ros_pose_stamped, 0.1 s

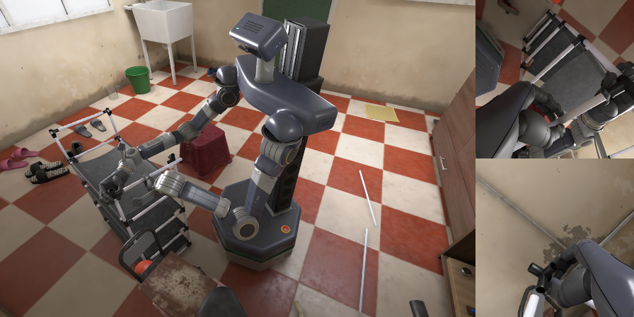R 636 21 707, -12 99 -3, 99 12 1, 7, tips 15 35 123, 24 57 125, 6 57 124, -10 43 56, -22 42 51. L 512 -10 725, 31 -95 -7, 6 -5 100, 7, tips 15 -34 124, 24 -55 125, 6 -57 125, -10 -43 56, -22 -42 51. Base. Camera 467 693 1392, -32 -67 -67, -90 43 1
right_pose: {position: {x: 0.6355, y: 0.0208, z: 0.7072}, orientation: {x: -0.473, y: -0.539, z: -0.463, w: 0.521}}
right_gripper: {position: 0.0068}
right_thumb: {thumb_x: 0.0148, thumb_y: 0.0351, thumb_z: 0.1231}
right_index: {index_x: 0.0235, index_y: 0.0567, index_z: 0.1255}
right_middle: {middle_x: 0.0061, middle_y: 0.0569, middle_z: 0.1239}
right_ring: {ring_x: -0.0103, ring_y: 0.0430, ring_z: 0.0560}
right_little: {little_x: -0.0218, little_y: 0.0416, little_z: 0.0508}
left_pose: {position: {x: 0.5120, y: -0.0100, z: 0.7251}, orientation: {x: 0.718, y: 0.130, z: 0.092, w: 0.677}}
left_gripper: {position: 0.0072}
left_thumb: {thumb_x: 0.0153, thumb_y: -0.0340, thumb_z: 0.1240}
left_index: {index_x: 0.0241, index_y: -0.0555, index_z: 0.1254}
left_middle: {middle_x: 0.0063, middle_y: -0.0569, middle_z: 0.1252}
left_ring: {ring_x: -0.0103, ring_y: -0.0431, ring_z: 0.0561}
left_little: {little_x: -0.0220, little_y: -0.0419, little_z: 0.0506}
base: {forward: 0.0000, left: 0.0000, turn_left: 0.000}

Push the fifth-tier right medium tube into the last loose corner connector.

right_pose: {position: {x: 0.6372, y: 0.0223, z: 0.7074}, orientation: {x: -0.485, y: -0.529, z: -0.474, w: 0.511}}
right_gripper: {position: 0.0000}
right_thumb: {thumb_x: 0.0160, thumb_y: 0.0569, thumb_z: 0.1142}
right_index: {index_x: 0.0205, index_y: 0.0409, index_z: 0.1185}
right_middle: {middle_x: 0.0058, middle_y: 0.0481, middle_z: 0.1195}
right_ring: {ring_x: -0.0106, ring_y: 0.0426, ring_z: 0.0556}
right_little: {little_x: -0.0214, little_y: 0.0416, little_z: 0.0508}
left_pose: {position: {x: 0.5170, y: -0.0104, z: 0.7255}, orientation: {x: 0.717, y: 0.133, z: 0.089, w: 0.679}}
left_gripper: {position: 0.0000}
left_thumb: {thumb_x: 0.0184, thumb_y: -0.0529, thumb_z: 0.1170}
left_index: {index_x: 0.0216, index_y: -0.0446, index_z: 0.1211}
left_middle: {middle_x: 0.0058, middle_y: -0.0504, middle_z: 0.1223}
left_ring: {ring_x: -0.0104, ring_y: -0.0434, ring_z: 0.0561}
left_little: {little_x: -0.0214, little_y: -0.0413, little_z: 0.0510}
